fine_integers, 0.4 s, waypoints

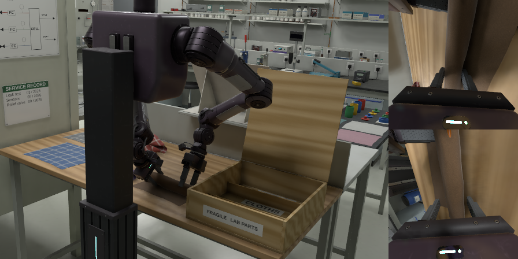R 236 -67 884, -50 0 -86, 86 0 -50, 66. L 223 73 883, 67 0 -74, -74 0 -67, 41. Base. Camera -982 -932 1544, 79 55 -28, 58 -81 4
23576,-6657,88435,-19272,-19238,5223,6587,22349,7308,88298,-17942,17994,-6891,4078,0,0,0

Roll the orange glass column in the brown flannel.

23308,-6700,87988,-19291,-19241,5217,5954,22345,7303,88313,-17945,17983,-6904,3905,-10,19,1
